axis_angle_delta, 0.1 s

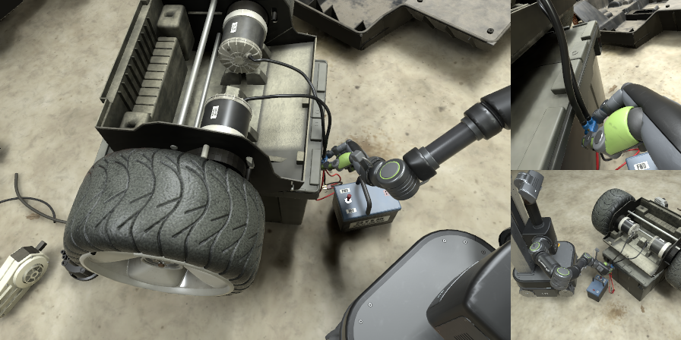R 492 -82 244, 58 57 -58, 54 -80 -26, 8, tips 15 32 114, 21 62 112, 7 51 61, -12 48 55, -26 45 51. Camera 172 295 1119, 42 -23 -88, -63 -77 -10

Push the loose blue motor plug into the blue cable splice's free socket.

position: 0.0 0.2 0.1; rotation: 0.03 0.02 -1.00 5.0; gripper: 0.0; thumb: 0.7 2.6 -1.0; index: 0.1 -1.6 -0.5; middle: 0.0 0.0 0.0; ring: 0.0 0.0 0.0; little: 0.0 0.0 0.0
